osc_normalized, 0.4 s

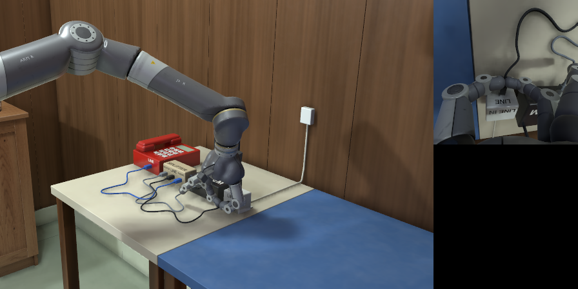R 715 -208 807, 11 17 -98, 2 98 18, 0, tips 0 -13 158, 30 116 164, 0 7 161, -30 114 166. Base. Camera -274 -1014 1409, 73 61 -31, 65 -76 3

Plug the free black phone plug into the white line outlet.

[0.060, 0.004, 0.005, -0.007, -0.003, 0.006, 1.00, 0.000, 0.013, -0.009, 0.000, -0.041, 0.026, 0.000, -0.019, -0.013, 0.000, -0.009, 0.006, -0.001, 0.000, -0.001]
